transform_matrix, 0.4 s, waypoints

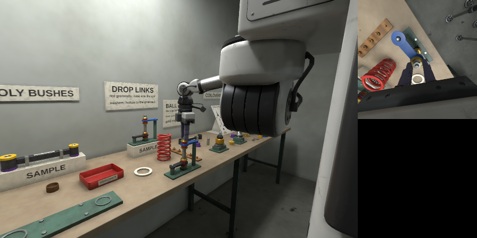R 631 -271 914, 0 -1 -100, -89 46 0, 26. Base. Camera 137 324 1119, 66 -73 -15, -74 -67 2
matrix: -0.460 -0.888 -0.002 0.631 -0.888 0.460 -0.005 -0.271 0.005 -0.001 -1.000 0.914; gripper: 0.026
base: 0.000 0.000 0.000

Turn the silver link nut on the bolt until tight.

matrix: 0.384 -0.923 -0.003 0.631 -0.923 -0.384 -0.003 -0.271 0.002 0.004 -1.000 0.914
